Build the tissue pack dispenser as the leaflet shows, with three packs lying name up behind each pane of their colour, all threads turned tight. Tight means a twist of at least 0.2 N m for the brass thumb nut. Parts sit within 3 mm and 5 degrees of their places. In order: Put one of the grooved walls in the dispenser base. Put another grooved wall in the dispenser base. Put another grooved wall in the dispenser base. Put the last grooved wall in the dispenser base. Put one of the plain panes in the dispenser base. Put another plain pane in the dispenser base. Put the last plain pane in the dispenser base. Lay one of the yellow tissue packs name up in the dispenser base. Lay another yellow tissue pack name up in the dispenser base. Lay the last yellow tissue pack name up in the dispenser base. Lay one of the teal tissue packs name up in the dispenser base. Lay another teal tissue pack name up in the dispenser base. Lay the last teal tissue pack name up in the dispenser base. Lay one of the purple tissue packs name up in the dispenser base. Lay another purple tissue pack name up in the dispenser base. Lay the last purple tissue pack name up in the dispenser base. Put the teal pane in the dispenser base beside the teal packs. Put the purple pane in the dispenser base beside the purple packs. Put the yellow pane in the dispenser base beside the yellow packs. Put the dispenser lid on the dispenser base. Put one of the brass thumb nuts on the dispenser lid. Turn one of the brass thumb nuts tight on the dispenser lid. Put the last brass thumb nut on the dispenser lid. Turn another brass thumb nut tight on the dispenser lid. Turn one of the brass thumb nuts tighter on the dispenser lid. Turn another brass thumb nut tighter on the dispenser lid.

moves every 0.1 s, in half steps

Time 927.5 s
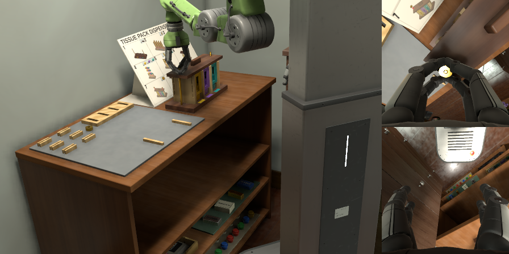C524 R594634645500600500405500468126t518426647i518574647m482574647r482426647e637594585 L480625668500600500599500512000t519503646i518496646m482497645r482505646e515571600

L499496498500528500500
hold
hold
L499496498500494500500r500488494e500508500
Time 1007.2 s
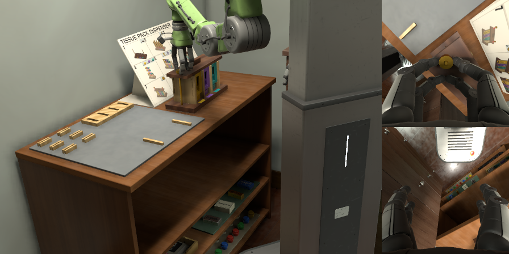C524 R594634645500600500405500468126t518426647i518574647m482574647r482426647e637594585 L485624669500600500465500594024t521520647i518480646m482493642r482508642e516582602

Lt498506500i500494500m500487503r500512503
Li500496500m500487503r500512503
Lt499501500i500499500m500490503r500509503
Lm500494502r500506502
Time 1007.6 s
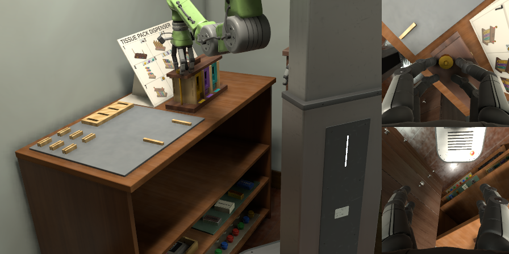C524 R594634645500600500405500468126t518426647i518574647m482574647r482426647e637594585 L485624669500600500465500594035t519526647i518475646m482480645r482520645e516582602

Lm500496501
Lt500499500
hold
Lr500501500
L501496497m500499500
L501484497r500501500
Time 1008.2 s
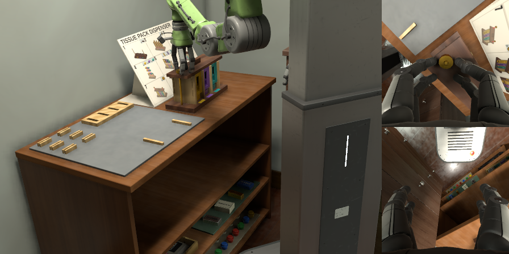C524 R594634645500600500405500468126t518426647i518574647m482574647r482426647e637594585 L485624669500600500465500594033t519525647i518475646m482476646r482524646e516582602

L503470501
L507458510
L515454521
L531460549500498500500e501458538
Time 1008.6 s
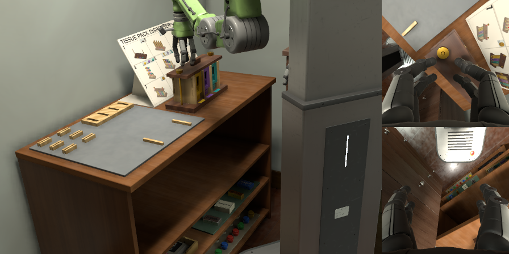C524 R594634645500600500405500468126t518426647i518574647m482574647r482426647e637594585 L487616673500600500465500594033t519525647i518475646m482475646r482525646e515577604

Re502494499 L546474575e503464556
L556488590500498500500
L558498594501496502500
L560502598503496501500
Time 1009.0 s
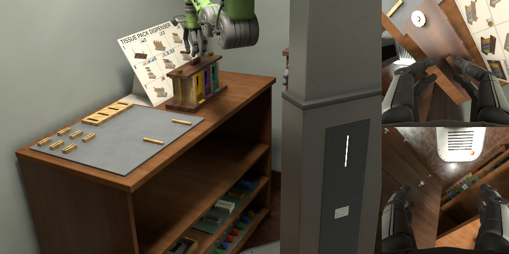C524 R594634645500600500405500468126t518426647i518574647m482574647r482426647e637593585 L498614692499600499463501593033t519525647i518475646m482475646r482525646e516571618

L561504595504496498500
L561506595502496499500
L558506594503496501500
L554512591504494500500
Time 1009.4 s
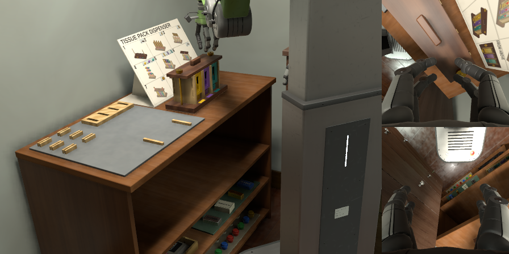C524 R594634645500600500405500468126t518426647i518574647m482574647r482426647e637593585 L509615710500600498461501592033t519525647i518475646m482475646r482525646e519567636

L548518583504494500500
L535520561
L520516537504498498500i500499500
L510510515
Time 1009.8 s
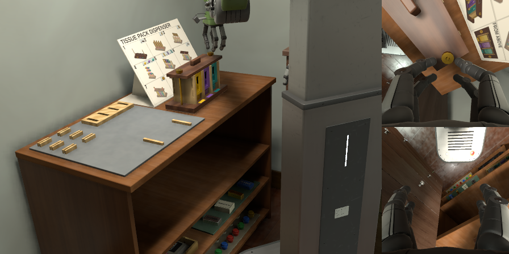C524 R594634645500600500405500468126t518426647i518574647m482574647r482426647e637593585 L517619724500600499458501591033t519525647i518475646m482475646r482525646e522562647

hold
hold
hold
hold
hold
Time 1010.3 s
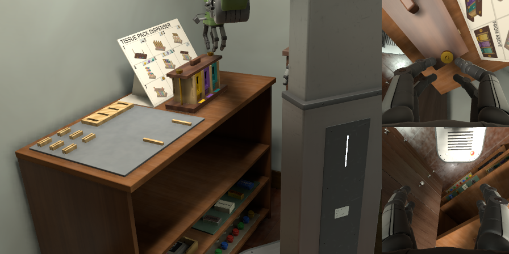C524 R594634645500600500405500468126t518426647i518574647m482574647r482426647e637593585 L517619724500600500458500591034t519525647i518475646m482475646r482525646e522562647

L497502499500496500500
L496504500500492500500
L494508501501488502500
L495512503501486502500
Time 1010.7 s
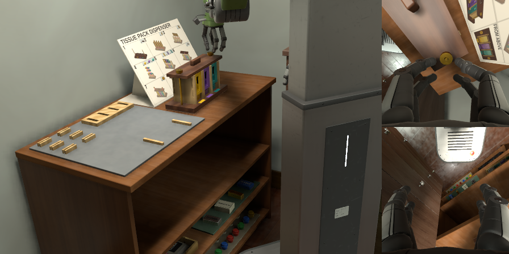C524 R594634645500600500405500468126t518426647i518574647m482574647r482426647e637593585 L516621724500600500453500588034t519525647i518475646m482475646r482525646e522563647

L498518501
L499520498500496500500
L500514496
hold
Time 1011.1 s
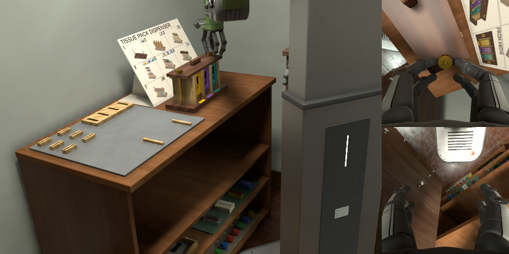C524 R594634645500600500405500468126t518426647i518574647m482574647r482426647e637593585 L516625725500600500450500586034t519525647i518475646m482475646r482525646e522564648

hold
Lt500494500i500505500m500505500r500495500
Lt500489500i500510500m500511500r500489500
Lt500488500i500511500m500512500r500489500
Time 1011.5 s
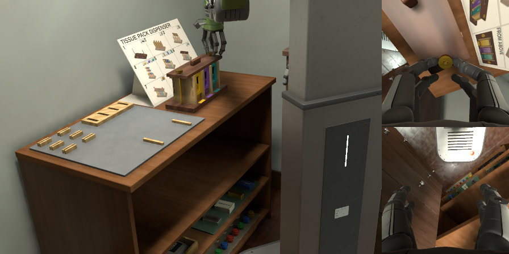C524 R594634645500600500405500468126t518426647i518574647m482574647r482426647e637593585 L516624725500600500450500586024t519519647i518479647m482481647r482518647e522564648

Lt500499499i500505500m500504500r500496500
L501500497t500490495i500514494m500511495r500489495
Lt499480490i500529486m500523487r500477487
Lt499472485i500537478m500531480r500468480
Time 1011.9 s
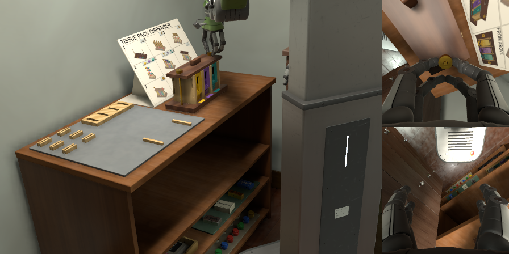C524 R594634645500600500405500468126t518426647i518574647m482574647r482426647e637593585 L516625725500600500450500586021t519518646i518481646m482493642r482507642e522564648

Li500536480m500523486r500477486
Lt500471485i500538479m500523486r500477486
hold
Lt500472486
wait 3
L503496496500508500500
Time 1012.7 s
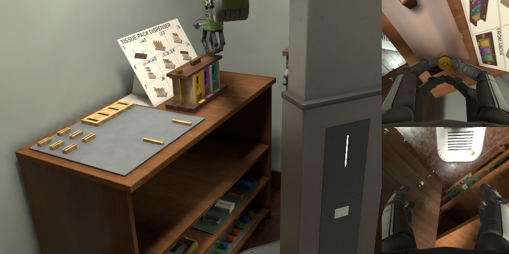C524 R594634645500600500405500468126t518426647i518574647m482574647r482426647e637593585 L515625725500600500449500586020t518517646i518481646m482495641r482505641e522564648

L504496496500522500500
L504498496500526500500
hold
hold
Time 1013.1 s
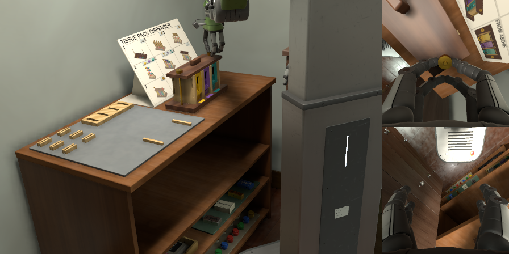C524 R594634645500600500405500468126t518426647i518574647m482574647r482426647e637593585 L516625724500600500462500592019t518517646i518481646m482495641r482505641e522564647

hold
L500496496500506500500
L502496495500512500500
hold
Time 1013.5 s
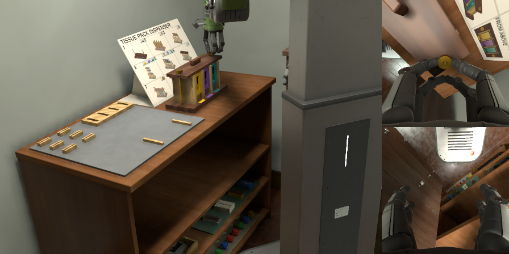C524 R594634645500600500405500468126t518426647i518574647m482574647r482426647e637593585 L516625724500600500464500593019t518517646i518482646m482495641r482505641e522564647

hold
hold
L502498495502514499500
L501498493500526500500
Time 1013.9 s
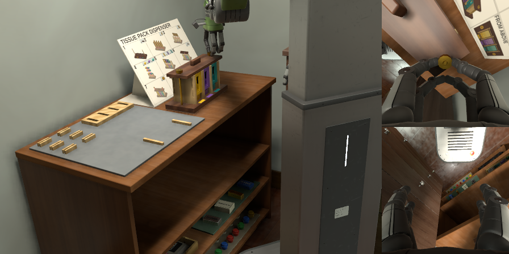C524 R594634645500600500405500468126t518426647i518574647m482574647r482426647e637593585 L516625724500600500470500595019t518516646i518482646m482495641r482505641e522564647

L500498491500532500500i499538478
L501498493500532500500
L500498491500532500500
L500498491500530500500
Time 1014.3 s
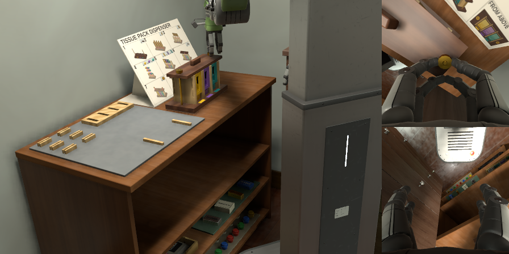C524 R594634645500600500405500468126t518426647i518574647m482574647r482426647e637593585 L516625723500600500489500599018t519516646i518482646m482495641r482505641e522564646

L501498493500520500500
hold
hold
L500498496500512500500
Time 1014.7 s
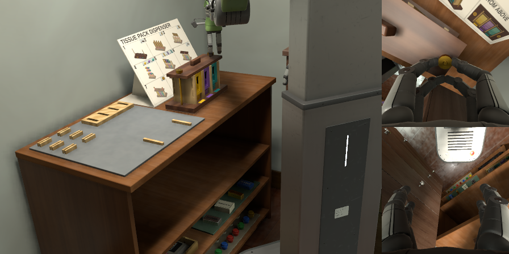C524 R594634645500600500405500468126t518426647i518574647m482574647r482426647e637593585 L516625723500600500500500600018t519516646i518482646m482495641r482505641e523565645

L501498493500522500500
L500498491500526500500
L501498493500524500500
L499498494500518500500
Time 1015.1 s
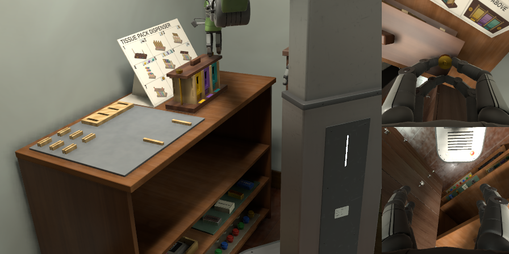C524 R594634645500600500405500468126t518426647i518574647m482574647r482426647e637593585 L516625722500600500516500599018t520516646i518482646m482495641r482505641e523565645

hold
hold
hold
L499498494500514500500
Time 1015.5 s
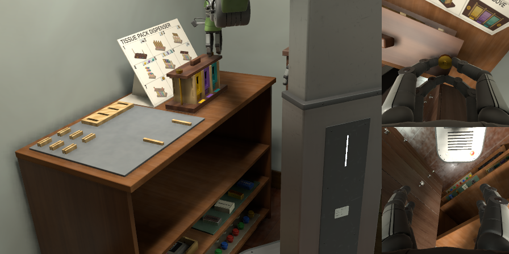C524 R594634645500600500405500468126t518426647i518574647m482574647r482426647e637593585 L516625722500600500519500598018t520516646i518482646m482495641r482505641e523565645

L501498493500524500500
L499498494500520500500
hold
L500498496
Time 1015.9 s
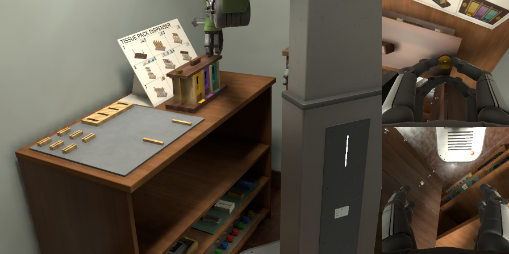C524 R594634645500600500405500468126t518426647i518574647m482574647r482426647e637593585 L516625721500600500530500596018t520516646i518482646m482495641r482505641e522565644

hold
Lt499479491i500530485m500518490r500482490
Lt500493497i500511496m500506497r500494497
Lt500501500i500499500m500499500r500501500
hold
Lt499501500i500498500m500499500r500501500
Lt499501500i500498500m500498500r500502500
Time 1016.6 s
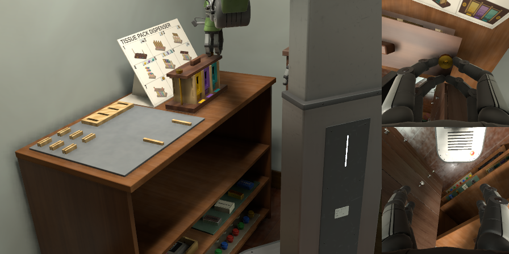C524 R594634645500600500405500468126t518426647i518574647m482574647r482426647e637593585 L516625721500600500530500595024t520519646i518480646m482493642r482507642e523565644

Lt499504500i500495500m500493501r500507501
Lt499506500i500495500m500488503r500512503
Lm500487504r500513504
Lt499502500m500490503r500510503
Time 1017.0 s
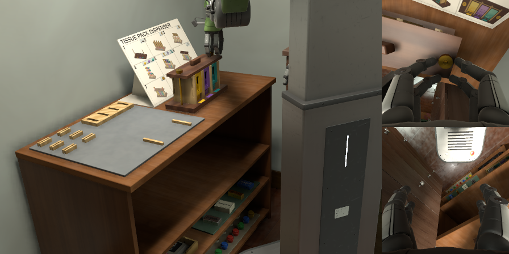C524 R594634645500600500405500468126t518426647i518574647m482574647r482426647e637593585 L516625721500600500530500595032t519524646i518476646m482485643r482515643e523565644

L499496498i500500501m500494502r500506502
L499486498m500496501r500504501
L499472498
L501448497i500501500
